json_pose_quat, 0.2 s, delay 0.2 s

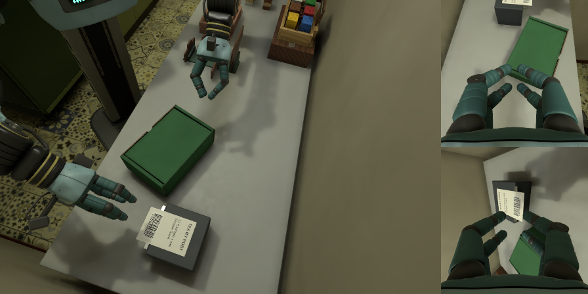R 691 -255 143, 60 40 -69, -58 -38 -72, 26, tips 19 -21 131, 19 21 131, -19 21 131, -19 -21 131. L 571 68 166, 42 -52 -74, -78 -62 -1, 8, tips 19 12 131, 19 -12 131, -19 -12 131, -19 12 131. Base. Camera 907 -214 653, -34 36 -87, 64 77 7
{"right": {"position": [0.691, -0.255, 0.143], "rotation": [0.345, -0.810, 0.435, -0.187], "gripper": 0.026, "thumb": [0.019, -0.021, 0.131], "index": [0.019, 0.021, 0.131], "middle": [-0.019, 0.021, 0.131], "ring": [-0.019, -0.021, 0.131]}, "left": {"position": [0.571, 0.068, 0.166], "rotation": [0.154, 0.839, -0.408, 0.327], "gripper": 0.008, "thumb": [0.019, 0.012, 0.131], "index": [0.019, -0.012, 0.131], "middle": [-0.019, -0.012, 0.131], "ring": [-0.019, 0.012, 0.131]}, "base": [0.000, 0.000, 0.000]}

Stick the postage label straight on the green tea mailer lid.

{"right": {"position": [0.696, -0.254, 0.139], "rotation": [0.344, -0.811, 0.436, -0.186], "gripper": 0.025, "thumb": [0.019, -0.021, 0.132]}, "left": {"position": [0.577, 0.069, 0.162], "rotation": [0.155, 0.839, -0.407, 0.325]}, "base": [-0.008, 0.003, -0.024]}
